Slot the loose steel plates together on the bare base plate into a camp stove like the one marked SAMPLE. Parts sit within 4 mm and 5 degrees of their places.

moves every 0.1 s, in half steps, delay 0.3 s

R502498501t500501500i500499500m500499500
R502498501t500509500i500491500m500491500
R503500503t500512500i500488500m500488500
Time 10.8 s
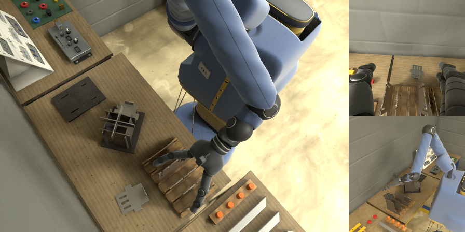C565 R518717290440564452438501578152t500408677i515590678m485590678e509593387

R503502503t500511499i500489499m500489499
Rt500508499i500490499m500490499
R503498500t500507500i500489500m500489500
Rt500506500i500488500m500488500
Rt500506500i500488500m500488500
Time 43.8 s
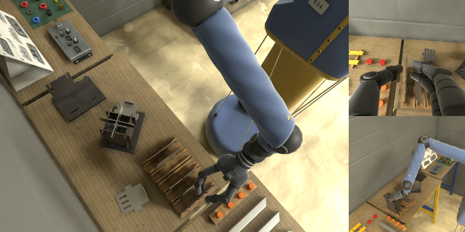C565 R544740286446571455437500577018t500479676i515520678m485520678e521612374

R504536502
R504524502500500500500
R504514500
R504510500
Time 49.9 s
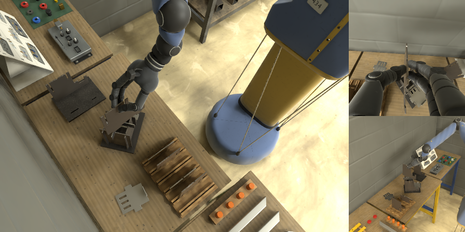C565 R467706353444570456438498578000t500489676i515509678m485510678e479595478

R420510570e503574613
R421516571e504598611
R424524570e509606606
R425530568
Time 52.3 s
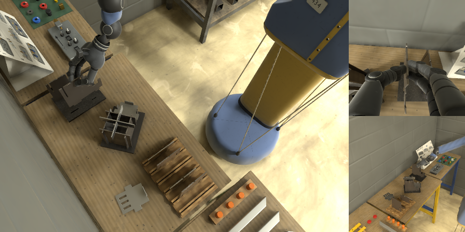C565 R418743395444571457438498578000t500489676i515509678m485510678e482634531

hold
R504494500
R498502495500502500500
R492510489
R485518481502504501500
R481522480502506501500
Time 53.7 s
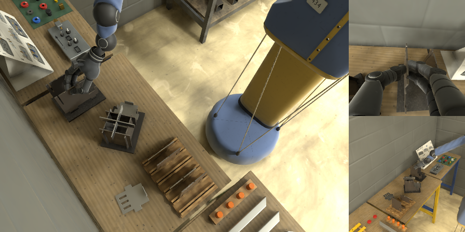C565 R412753390442571461441497581000t500489676i515509678m485510678e478635520

hold
hold
hold
hold
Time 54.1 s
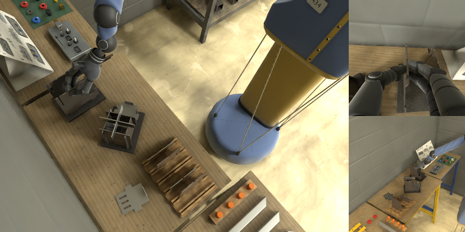C565 R412754390442571461441497581000t500489676i515509678m485510678e478636519

hold
hold
hold
hold
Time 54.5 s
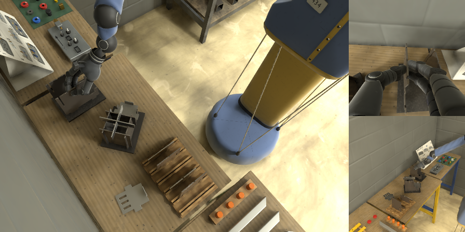C565 R412755390442571461441497581000t500489676i515509678m485510678e478636519

R504492502501500503500
hold
hold
R502494501
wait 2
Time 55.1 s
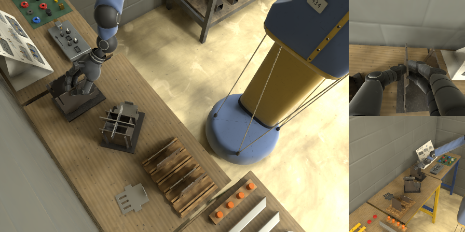C565 R412755390441571461441496581000t500489676i515509678m485510678e478636519

hold
hold
hold
hold
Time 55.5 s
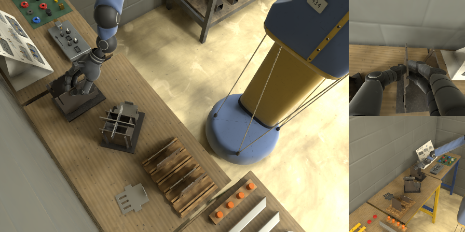C565 R412755390441571461441496581000t500489676i515509678m485510678e478636519

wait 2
R506498501
R508502502
R506504501
R504506502
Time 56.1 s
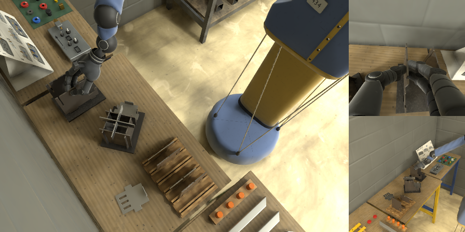C565 R412755390441571461441496581000t500489676i515509678m485510678e478636519

R504508502
R504506502
R504500500
hold
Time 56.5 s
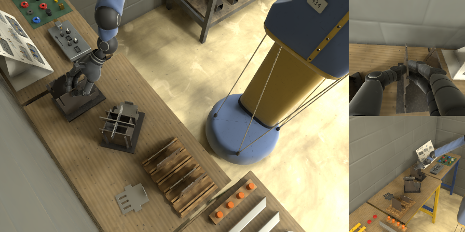C565 R412757390441571461441496581000t500489676i515509678m485510678e477637519

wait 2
R502500501502500501500t500511495i500490496m500491496
Rt500499500i500499500m500499500
Rt500498500i500501500m500501500
Rt500498500i500503500m500503500
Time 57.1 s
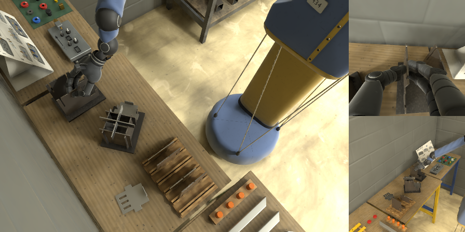C565 R412758390441571461441496581000t500489676i515509678m485510678e477637518

Rt500497500i500504500m500504500
Rt500493500i500509500m500509500
Rt500492500m500507500
Rt500495501
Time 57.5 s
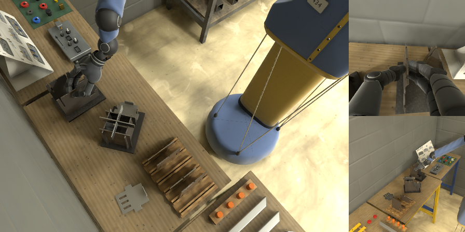C565 R412758390441571461441495581002t500486676i515511678m485512678e477637518

hold
hold
hold
hold
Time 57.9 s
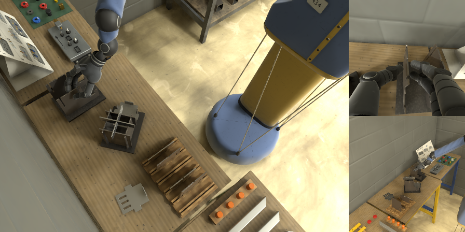C565 R412759390441571461441495581017t500479676i515519678m485519678e477637518

R504482500
R504464500
R503444499
R508432497e504476511
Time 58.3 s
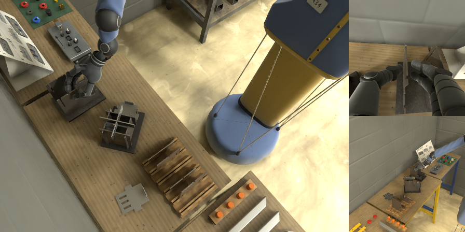C565 R412759390441571461441495581018t500479677i515520678m485520678e477637518

R530426479
R557432461501500498500
R578448444502500496500
R586464437504500495500e485476439
